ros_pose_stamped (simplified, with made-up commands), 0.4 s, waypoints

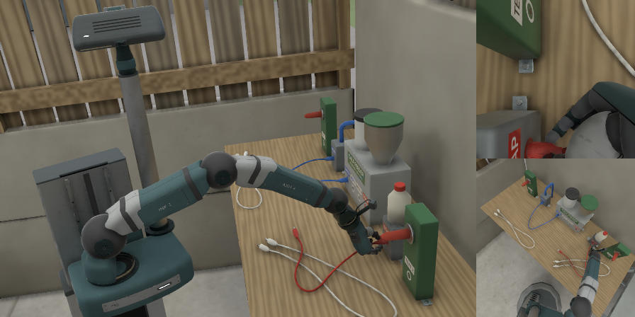R 233 760 875, -18 86 -47, 43 -36 -83, 3, tips 9 34 123, 16 61 126, 6 45 63. Base. Camera 1192 -109 1780, -83 37 -42, 45 88 -11
pose: {position: {x: 0.2332, y: 0.7601, z: 0.8749}, orientation: {x: -0.824, y: -0.240, z: -0.037, w: 0.512}}
gripper: {position: 0.0033}
thumb: {thumb_x: 0.0094, thumb_y: 0.0344, thumb_z: 0.1230}
index: {index_x: 0.0162, index_y: 0.0607, index_z: 0.1255}
middle: {middle_x: 0.0065, middle_y: 0.0448, middle_z: 0.0631}
base: {forward: 0.0000, left: 0.0000, turn_left: 0.000}

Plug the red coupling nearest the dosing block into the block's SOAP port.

pose: {position: {x: 0.2330, y: 0.7604, z: 0.8748}, orientation: {x: -0.823, y: -0.241, z: -0.037, w: 0.513}}
gripper: {position: 0.0151}
thumb: {thumb_x: 0.0146, thumb_y: 0.0260, thumb_z: 0.1240}
index: {index_x: 0.0152, index_y: 0.0680, index_z: 0.1255}
middle: {middle_x: 0.0065, middle_y: 0.0436, middle_z: 0.0693}
